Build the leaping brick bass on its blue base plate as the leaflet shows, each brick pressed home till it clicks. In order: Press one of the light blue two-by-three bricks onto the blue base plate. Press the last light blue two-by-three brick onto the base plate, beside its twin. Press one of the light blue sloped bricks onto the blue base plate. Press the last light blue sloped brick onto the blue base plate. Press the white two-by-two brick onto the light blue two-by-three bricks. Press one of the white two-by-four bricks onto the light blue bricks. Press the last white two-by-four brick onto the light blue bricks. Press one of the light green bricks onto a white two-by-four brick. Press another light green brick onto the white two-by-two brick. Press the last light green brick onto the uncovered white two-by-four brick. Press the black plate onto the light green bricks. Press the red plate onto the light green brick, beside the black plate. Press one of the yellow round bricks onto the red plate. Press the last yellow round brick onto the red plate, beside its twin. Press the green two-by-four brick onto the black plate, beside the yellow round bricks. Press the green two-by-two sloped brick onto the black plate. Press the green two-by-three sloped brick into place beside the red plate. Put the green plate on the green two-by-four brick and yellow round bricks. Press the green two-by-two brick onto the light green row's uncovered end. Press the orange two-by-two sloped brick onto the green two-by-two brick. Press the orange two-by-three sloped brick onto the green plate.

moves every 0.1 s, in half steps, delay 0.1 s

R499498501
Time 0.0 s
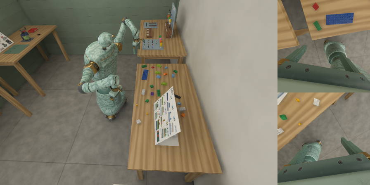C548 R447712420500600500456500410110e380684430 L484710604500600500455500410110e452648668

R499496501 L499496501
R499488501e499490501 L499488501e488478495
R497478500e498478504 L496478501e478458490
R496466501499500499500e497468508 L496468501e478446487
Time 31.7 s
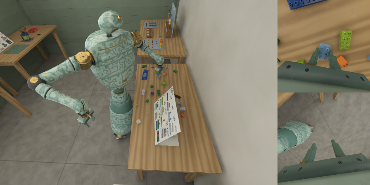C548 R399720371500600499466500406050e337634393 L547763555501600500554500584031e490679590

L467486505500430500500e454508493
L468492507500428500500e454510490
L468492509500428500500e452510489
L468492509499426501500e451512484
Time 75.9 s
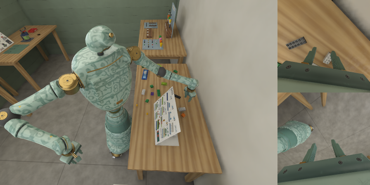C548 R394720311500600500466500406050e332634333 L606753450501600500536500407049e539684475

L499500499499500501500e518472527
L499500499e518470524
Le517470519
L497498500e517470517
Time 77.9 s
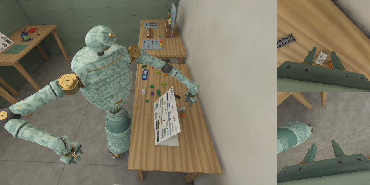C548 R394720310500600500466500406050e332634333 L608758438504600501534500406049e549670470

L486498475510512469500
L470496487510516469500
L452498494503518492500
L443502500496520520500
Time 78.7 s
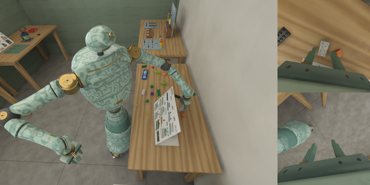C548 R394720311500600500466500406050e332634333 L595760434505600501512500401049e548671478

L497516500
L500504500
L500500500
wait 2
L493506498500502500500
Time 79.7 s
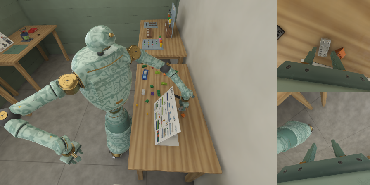C548 R394720311500600500466500406050e332634333 L592767433500600500509500400049e546674475

L500516500499500501460
L500508503500500500460
L499502501500500500460
L499502501500500500490
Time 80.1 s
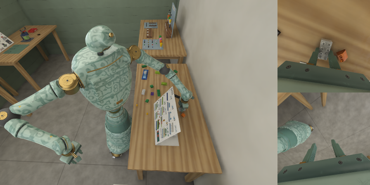C548 R394720311500600500466500406050e332634333 L592770433500600500509500400031e545676472

L500500500500500500490
L500492500500500500490
L501480501
L507456507500498500500
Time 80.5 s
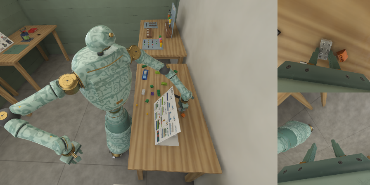C548 R394720311500600500466500406050e332634333 L592770433500600500509500400031e545676473

L517436517500494500500
L543426539500486500500e521454535
L566430565500476500500
L572440583500464503500
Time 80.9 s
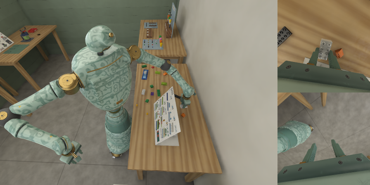C548 R394720311500600500466500406050e332634333 L596759437500600500514500401031e548669480

L559454587500460503500
L533470570501464501500
L510482545500474500500
L499492523501486499500
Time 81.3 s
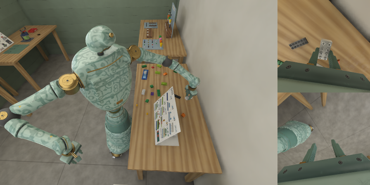C548 R394720311500600500466500406050e332634333 L608749453499600499539500408031e550664484

hold
hold
hold
B499501503
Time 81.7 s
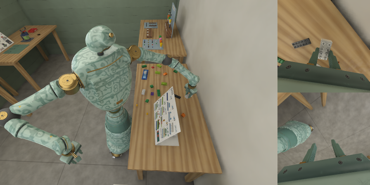C548 R394720311500600500466500406050e332634334 L608748456499600500544500410031e550662487

B495503514
B489507529
L498500504499500501500 B483510543
B477513555
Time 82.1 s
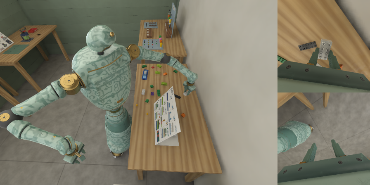C548 R401720312500600500471500404050e336634332 L606748469499600500549501413031e547663494

B473515566
B471516573
B470516576
B470516576
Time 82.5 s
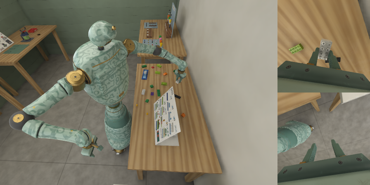C548 R421720322500600500490500401050e353634329 L593748515499600499565500424031e532663526

B471516573
B473515566
B477513556
B483510544
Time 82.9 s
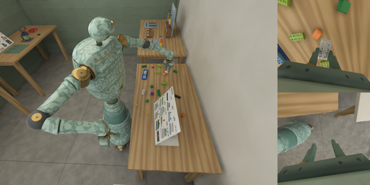C548 R441720336500600500510500401050e373634329 L570748559499600499579500438031e507663559

B489507530
B495504514
hold
hold
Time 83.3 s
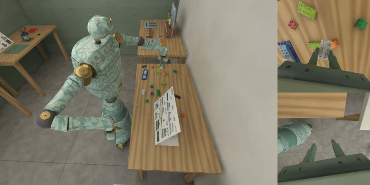C548 R447720342500600500518500402050e382634330 L559748574499600499583500444031e494663572

hold
hold
hold
hold
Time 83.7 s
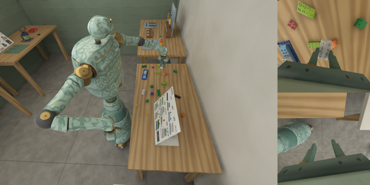C548 R447720341500600500517500402050e382634330 L560748574499600499583500444031e494663571

hold
L483504502
L460508503500498500500
L426510507500492500500
L398510508499486499500
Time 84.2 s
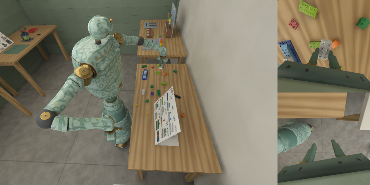C548 R447720341500600500517500402050e382634330 L556749574499600500583501445031e491662575

L377506513499476499500
L369504512499470499500
L366504512499464501500
L369508512499462501500
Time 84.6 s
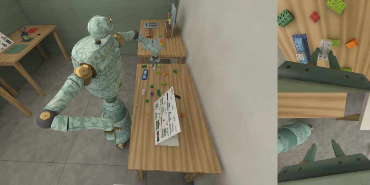C548 R447720341500600500517500402050e382634330 L533751577501600500591499458031e478649588

L388516509500464503500
L413522505500472503500
L450530501
L480530502
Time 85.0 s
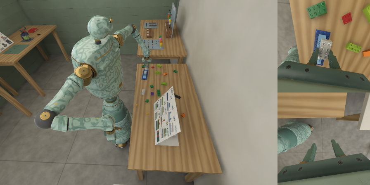C548 R447720341500600500517500402050e382634330 L512753579501600500598500479031e472638592

L497520500500498500500
hold
L500500500500500500500
hold
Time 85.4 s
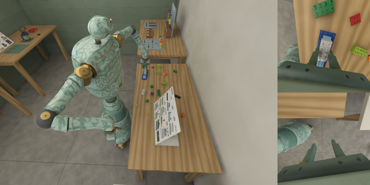C548 R447720341500600500517500402050e382634330 L507758579500600500599500484031e472641592

hold
L507508505
L511516506
L508520506
